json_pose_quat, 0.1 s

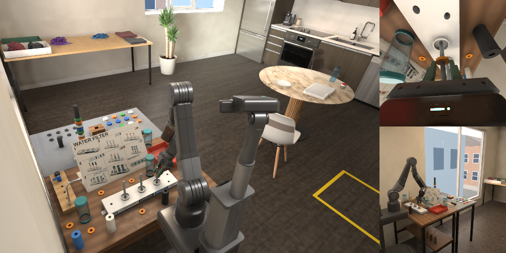R 391 8 120, 5 54 -84, -99 10 0, 33. Base. Camera -510 481 1141, 66 -50 -56, -55 -83 8
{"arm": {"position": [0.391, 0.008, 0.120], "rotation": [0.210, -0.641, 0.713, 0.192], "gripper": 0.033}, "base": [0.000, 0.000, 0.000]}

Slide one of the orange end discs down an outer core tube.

{"arm": {"position": [0.392, 0.009, 0.089], "rotation": [0.209, -0.641, 0.713, 0.190], "gripper": 0.021}}
